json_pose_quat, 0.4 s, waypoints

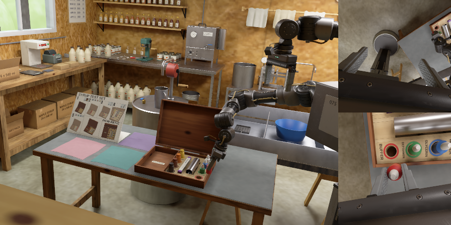R 482 -442 105, 28 -19 -94, -56 -83 0, 29. L 452 -69 653, 0 0 -100, 0 -100 0, 110. Base. Camera 1311 874 924, -38 -87 -32, -92 38 6
{"right": {"position": [0.482, -0.442, 0.105], "rotation": [0.050, 0.941, -0.289, 0.167], "gripper": 0.029}, "left": {"position": [0.452, -0.069, 0.653], "rotation": [0.002, -1.000, 0.001, 0.001], "gripper": 0.110}, "base": [0.000, 0.000, 0.000]}

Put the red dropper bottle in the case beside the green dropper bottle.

{"right": {"position": [0.491, -0.442, 0.104], "rotation": [0.050, 0.940, -0.293, 0.166], "gripper": 0.026}, "left": {"position": [0.452, -0.070, 0.654]}}
